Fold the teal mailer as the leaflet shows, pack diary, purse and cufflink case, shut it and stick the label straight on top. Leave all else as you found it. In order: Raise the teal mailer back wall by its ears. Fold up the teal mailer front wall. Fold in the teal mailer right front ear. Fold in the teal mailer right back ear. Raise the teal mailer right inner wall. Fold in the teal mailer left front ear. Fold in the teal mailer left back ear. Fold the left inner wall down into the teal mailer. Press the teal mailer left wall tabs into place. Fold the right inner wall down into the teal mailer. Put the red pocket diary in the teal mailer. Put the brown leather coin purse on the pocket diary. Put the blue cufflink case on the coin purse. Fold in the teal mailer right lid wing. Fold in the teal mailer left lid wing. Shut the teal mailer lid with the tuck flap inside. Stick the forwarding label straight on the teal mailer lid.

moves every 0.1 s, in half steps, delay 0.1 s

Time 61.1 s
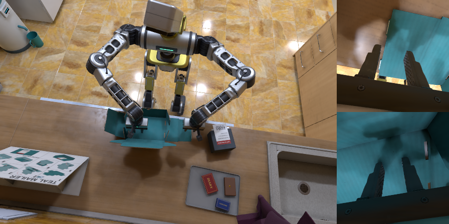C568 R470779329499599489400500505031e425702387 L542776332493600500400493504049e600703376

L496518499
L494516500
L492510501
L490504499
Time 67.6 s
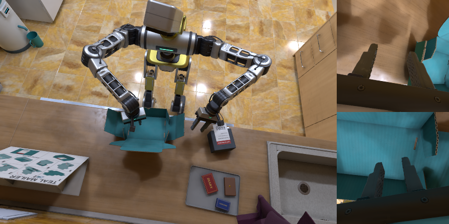C568 R468756333503600491406499465031e421695392 L548753325461580454409459505050e624706397

R482478511503436500500e484498510 L504522495497498503500
R478484510504438501500 L501522498499500504500
R472490508503438505500 L497520500500500506500
R469496505503436505500 L496520499500500506500
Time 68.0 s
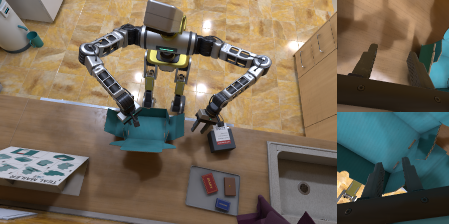C568 R464752336505600496432500426031e417694395 L549758324460578452410456504050e625709398

R465502501502436504500 L494520500500500506500
R463506497502438504500 L493520502499500507500
R460510497502438507500 L493520502501500508500
R461510496502440507500 L492518501
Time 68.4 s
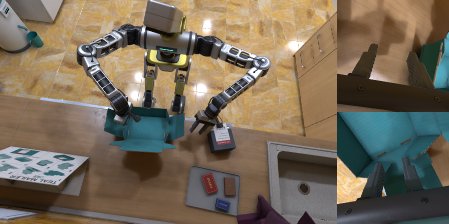C568 R456752336502600499473499404031e413697395 L547762324456576452412452504050e625711398

R476506498502462504500 L494512500500500503500
R491502498
hold
hold
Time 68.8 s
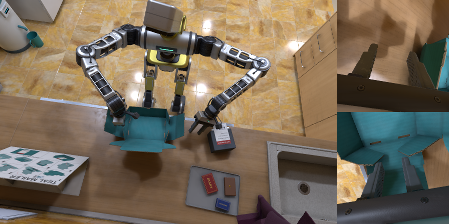C568 R452753335500600500496500400031e412699396 L546764324455575452413450504050e625712398

hold
hold
hold
R502500501
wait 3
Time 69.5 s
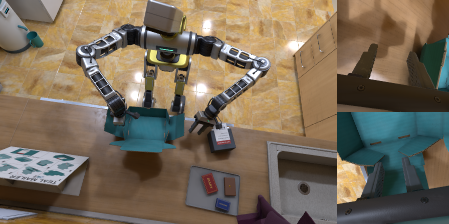C568 R452753336500600500496500400031e412699396 L546764324455575452413450504050e625712398

R500504500500500500540
R500510500500500500540
R500514500500500500540
R500512500500500500540
R500512500500500500539
